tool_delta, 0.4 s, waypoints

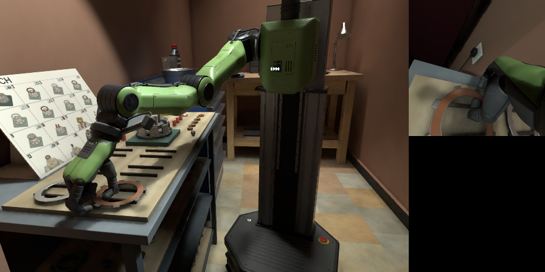R -227 287 447, 0 100 5, -54 4 -84, 14, tips 17 27 106, 17 68 108, 7 43 74, -10 41 65. Base. Camera 1121, -1 31 95, 100 5 0

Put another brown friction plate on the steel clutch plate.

R500500502500500500492t501503501i501491500m500500500r500500499 B500500500
